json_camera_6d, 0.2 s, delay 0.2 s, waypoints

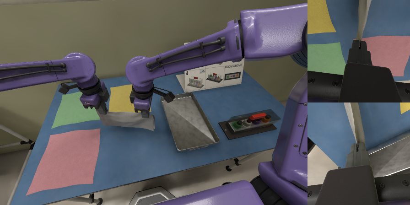R -33 47 507, 0 64 77, 13 -76 63, 2. L -209 34 521, 0 65 76, -11 76 -64, 2. Base. Head -12 50. Camera 602, 0 -64 -77
{"right": {"position": [-0.033, 0.047, 0.507], "rotation": [-0.991, -0.103, 0.087, 0.135, -0.761, 0.634], "gripper": 0.002}, "left": {"position": [-0.209, 0.034, 0.521], "rotation": [0.994, 0.078, -0.072, -0.106, 0.760, -0.641], "gripper": 0.002}, "base": [0.000, 0.000, 0.000], "head": [-0.211, 0.874]}

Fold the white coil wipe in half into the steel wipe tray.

{"right": {"position": [-0.060, 0.040, 0.509], "rotation": [-0.914, -0.311, 0.260, 0.406, -0.701, 0.587], "gripper": 0.002}, "left": {"position": [-0.223, -0.014, 0.556], "rotation": [0.917, 0.304, -0.257, -0.398, 0.703, -0.589], "gripper": 0.002}, "base": [0.000, 0.000, -0.001], "head": [-0.211, 0.873]}
